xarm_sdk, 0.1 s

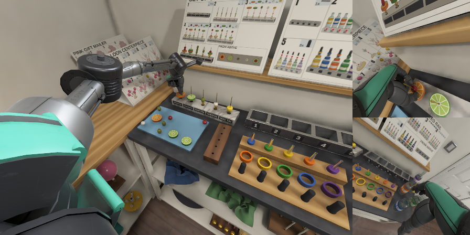R 441 -176 281, 0 0 -100, 100 0 0, 96, tips 15 -12 123, 21 106 124, 4 106 125, -13 107 122, -28 104 102. L 655 535 82, 6 -4 -100, -53 -85 0, 12, tips 15 -27 125, 15 -65 126, 6 -44 68, -10 -41 61, -22 -40 56. Base. Head 41 35. Camera 125 57 515, 53 53 -66, 65 -76 -9
right.set_servo_cartesian([441.4, -176.5, 281.4, -179.9, 0.0, 89.9])
right.set_gripper_position(850)
right.move_thumb(14.9, -12.0, 123.1)
right.move_index(21.1, 105.6, 124.2)
right.move_middle(3.9, 106.3, 125.3)
right.move_ring(-12.6, 106.7, 121.6)
right.move_little(-28.2, 104.4, 102.2)
left.set_servo_cartesian([654.9, 535.2, 82.3, -179.9, -4.3, -32.2])
left.set_gripper_position(110)
left.move_thumb(15.3, -27.0, 124.8)
left.move_index(15.2, -65.2, 126.0)
left.move_middle(6.4, -43.6, 68.2)
left.move_ring(-9.7, -40.8, 61.4)
left.move_little(-21.6, -40.1, 55.6)
base.move(0.0, 0.0, 0.0)
head.move(40.8, 35.4)

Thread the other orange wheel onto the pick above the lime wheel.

left.set_servo_cartesian([654.9, 535.3, 82.4, -179.9, -4.3, -32.2])
left.set_gripper_position(145)
left.move_thumb(15.3, -25.2, 124.8)
left.move_index(14.8, -68.7, 126.0)
left.move_middle(6.4, -43.6, 70.1)
left.move_ring(-9.7, -40.8, 63.2)
left.move_little(-21.6, -40.1, 57.4)
base.move(0.0, 0.1, 0.0)
